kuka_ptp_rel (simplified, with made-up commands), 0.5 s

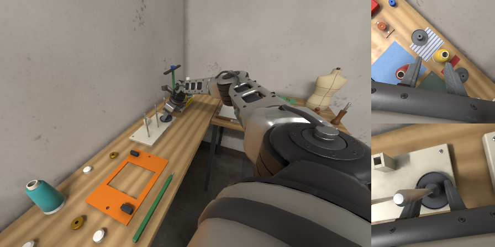R joints 84 58 -109 46 -55 46 -40, 585 -521 814, 48 13 -87, 27 -96 0, 41. L joints 127 78 -111 134 -102 100 96, 366 356 1003, 33 33 -88, 71 -71 0, 42. Torso joints 354. Base. Head -52 36. Camera 94 -69 1242, 50 -64 -59, -79 -62 0

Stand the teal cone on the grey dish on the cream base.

R: PTP_REL {A1 4.23, A2 5.52, A3 -1.64, A4 7.94, A5 -3.68, A6 0.21, A7 3.56}
R: GRIP(41.7)
L: PTP_REL {A1 0.09, A2 0.10, A3 0.06, A4 0.17, A5 0.04, A6 0.10, A7 0.05}
